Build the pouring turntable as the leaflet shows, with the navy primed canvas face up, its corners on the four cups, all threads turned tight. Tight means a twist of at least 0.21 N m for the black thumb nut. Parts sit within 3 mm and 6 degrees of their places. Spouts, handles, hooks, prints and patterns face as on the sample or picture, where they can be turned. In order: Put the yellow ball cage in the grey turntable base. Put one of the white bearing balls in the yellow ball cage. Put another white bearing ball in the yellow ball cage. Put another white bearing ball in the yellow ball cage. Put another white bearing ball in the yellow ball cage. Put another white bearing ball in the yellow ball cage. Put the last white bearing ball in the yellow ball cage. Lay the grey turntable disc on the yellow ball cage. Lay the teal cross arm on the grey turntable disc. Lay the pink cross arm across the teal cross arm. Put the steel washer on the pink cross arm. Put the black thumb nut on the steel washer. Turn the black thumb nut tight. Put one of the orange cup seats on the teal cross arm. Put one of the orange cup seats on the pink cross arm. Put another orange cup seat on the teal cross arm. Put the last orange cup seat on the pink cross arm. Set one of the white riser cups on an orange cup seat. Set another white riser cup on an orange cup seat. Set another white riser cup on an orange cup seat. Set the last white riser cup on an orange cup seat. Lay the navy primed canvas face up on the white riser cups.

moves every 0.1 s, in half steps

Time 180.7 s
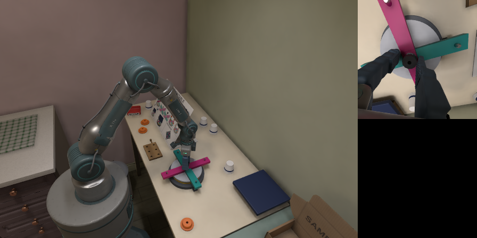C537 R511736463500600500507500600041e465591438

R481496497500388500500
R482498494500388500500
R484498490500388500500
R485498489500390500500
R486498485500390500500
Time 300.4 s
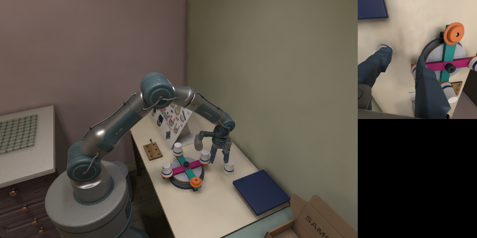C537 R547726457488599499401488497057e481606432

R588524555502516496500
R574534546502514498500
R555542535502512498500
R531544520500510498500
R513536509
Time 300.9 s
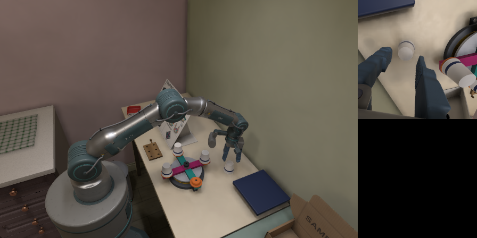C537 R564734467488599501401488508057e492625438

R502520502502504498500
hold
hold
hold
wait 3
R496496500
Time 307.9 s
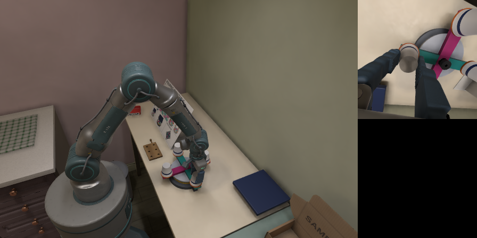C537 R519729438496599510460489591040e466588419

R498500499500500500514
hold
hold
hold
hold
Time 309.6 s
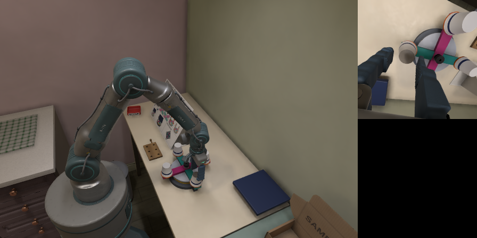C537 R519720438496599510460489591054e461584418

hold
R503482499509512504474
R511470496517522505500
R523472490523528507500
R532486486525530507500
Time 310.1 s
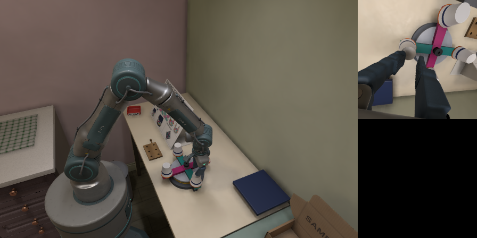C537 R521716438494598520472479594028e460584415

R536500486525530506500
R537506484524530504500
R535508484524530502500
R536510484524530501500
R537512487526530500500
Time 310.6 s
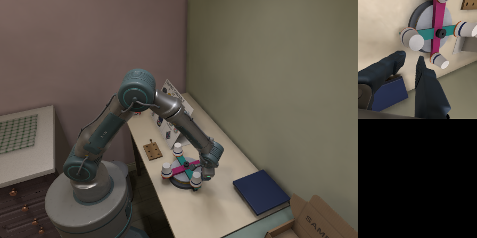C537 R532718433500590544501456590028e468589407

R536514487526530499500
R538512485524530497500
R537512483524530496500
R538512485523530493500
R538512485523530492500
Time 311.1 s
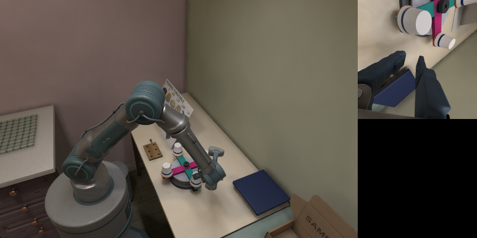C537 R541722430514579559519439577028e475595398

R539512484522530490500
R541512483524530490500
R543514482524530489500
R544514481521532489500
R544514481520532486500
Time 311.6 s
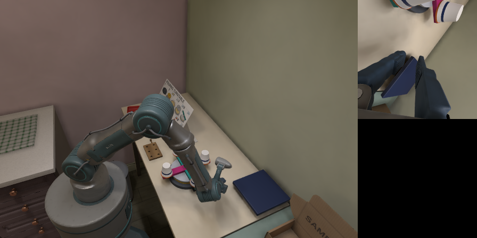C537 R553726425537564567532424556028e481602392

R543512478520530487500
R543512478521530484500
R544512479520532483500
R542516479518532481500
R542518479515530481500
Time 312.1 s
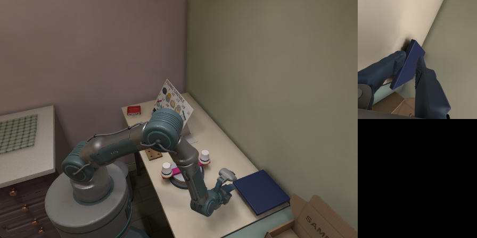C537 R565731419565544562532410531028e488612387

R541520479516530482500
R539522481516532479500
R532528483515532479500
R525532486513530479500
R515532491510528480500
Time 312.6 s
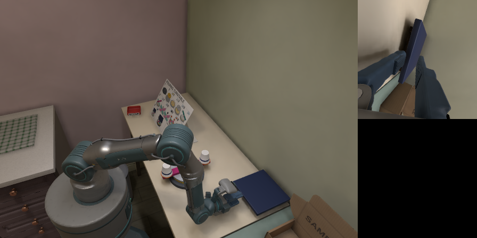C537 R574738414585524547522403512028e497628387

R507530495508524482500
R501518498504516488500
hold
hold
R497498501
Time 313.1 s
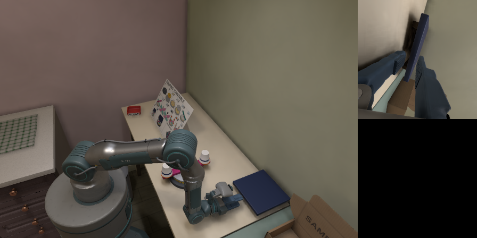C537 R575741413590517539516402507028e501636390

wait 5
R498496504
hold
hold
hold
R505498504
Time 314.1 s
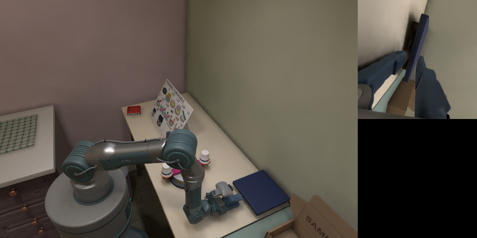C537 R575741414590518539516402507028e501636391

R513500510
R528500516
R539500521
R545500522
R543500521
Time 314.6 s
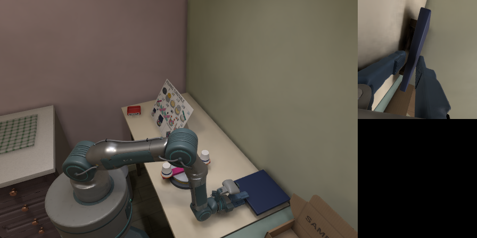C537 R584742418590518539516402507028e502639394

R532498516
R521498511
R509498504500500500500
hold
hold
hold
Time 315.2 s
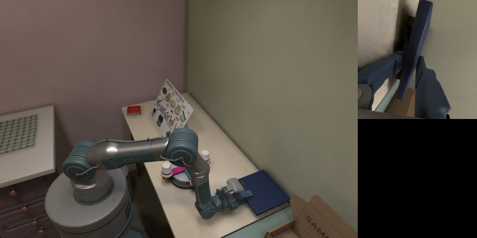C537 R589743420590518540516402507028e503640397

R497496501500500500472
hold
hold
R499498502
hold
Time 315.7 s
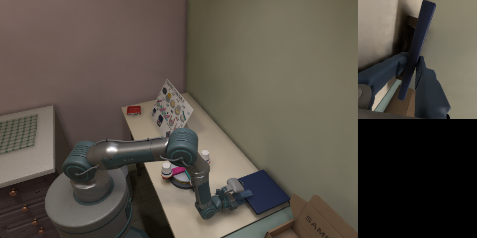C537 R589742420590517540515401507019e503640397

hold
hold
hold
R497488501502500496500
R497476501504500491500
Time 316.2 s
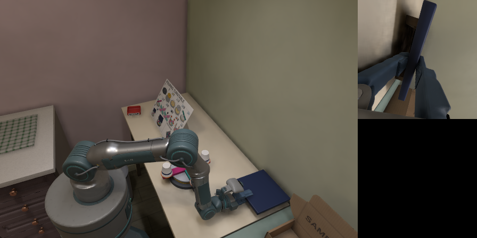C537 R589741420591514540512401505018e503641397

R497460501506500487500
R497448501507500484500
R499432502507500484500
R495426502506498485500
R479424504504492491500
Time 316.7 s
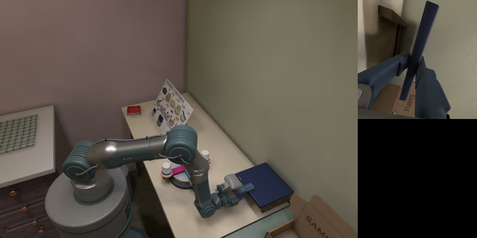C537 R588727420591501541501400500017e502637396

R456432506502486496500
R427442506499480497500
R406452505499476497500
R392462503501474498500
R387468502501474498500
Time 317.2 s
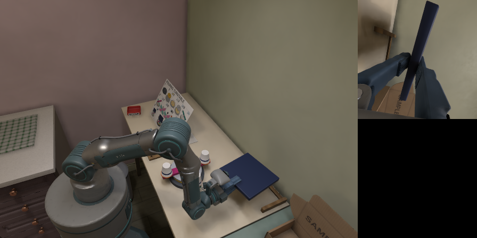C537 R567715421582501557501400500017e495623389

R385472508501474498500
R385474513501472498500
R386474522501472498500
R388472527501474498500
R390472539501474499500
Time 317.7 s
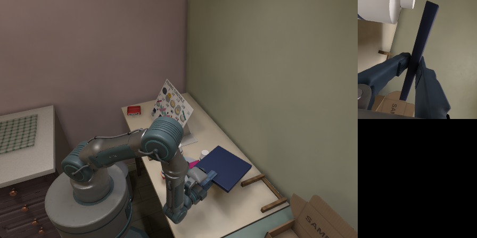C537 R539709425568500573501400500017e488615380

R392472546501472499500
R393474554499472498500
R397476560499474498500
R400486563502474499500
R405502559502474499500
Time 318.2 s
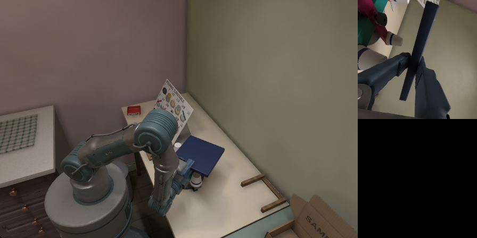C537 R513704439550500587500400500017e484609381

R425530546502474499500
R449550532502478499500
R475556517502484499500
R488544508500490500500
R493524503498494501500
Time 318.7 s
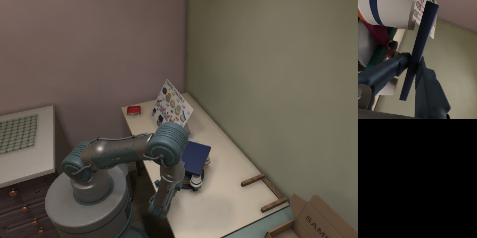C537 R505715444537500593500400500017e491620380

hold
hold
R498498501502500499500
hold
hold
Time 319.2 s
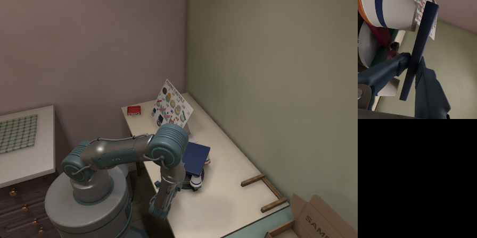C537 R504715444536500593500400500017e492622380

hold
R497502503
R497508503
R499512503
R498512501
R498508501
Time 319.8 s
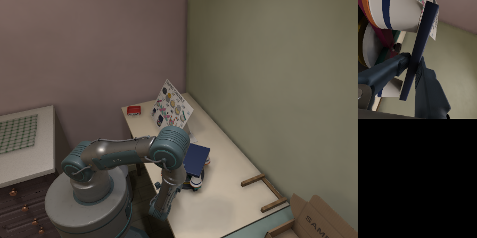C537 R504718444536500593500400500017e493624380

hold
hold
hold
hold
hold
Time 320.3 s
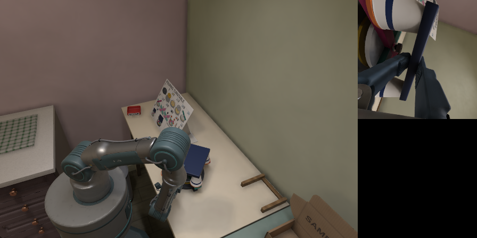C537 R504718444536500593500400500017e494625379

R498498501500500500515
hold
hold
hold
hold
hold
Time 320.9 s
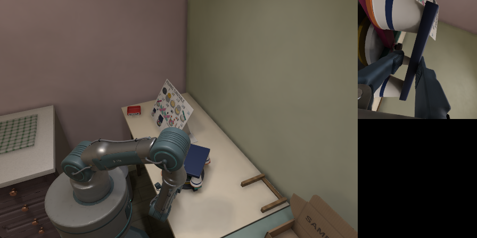C537 R504718444536500593500400500032e494625379

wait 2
R496496500
R493492494
R489492478
R482494460
R474498439
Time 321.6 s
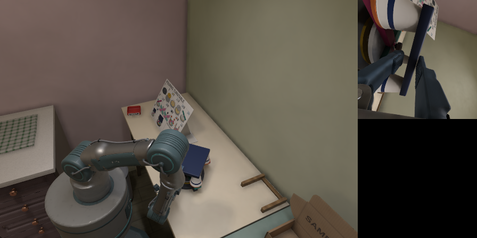C537 R503717440536500593500400500032e491624374

R469496426
R468484422
R467470427
R471456438
R478452450
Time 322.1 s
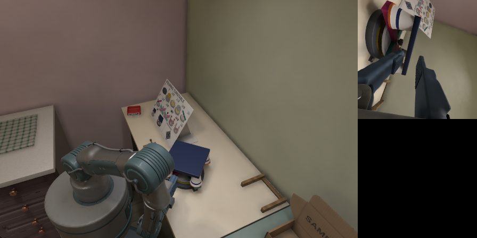C537 R495713421537500593500400500032e478619356

R487466473
hold
R498496501
hold
hold
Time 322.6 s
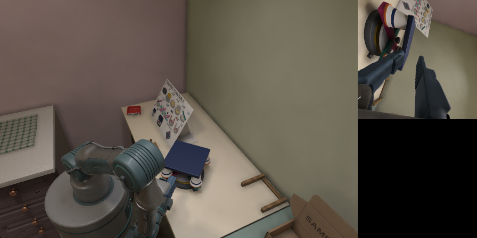C537 R494709417536500593500400500032e474614354

hold
R497498503
hold
hold
hold
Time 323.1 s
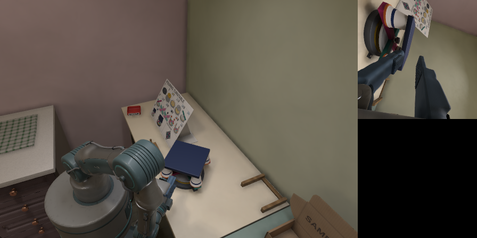C537 R494708417536500593500400499032e474614354

hold
hold
hold
hold
hold
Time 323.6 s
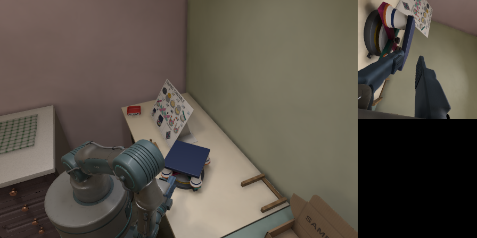C537 R494708417536500593500400499032e474614354

done
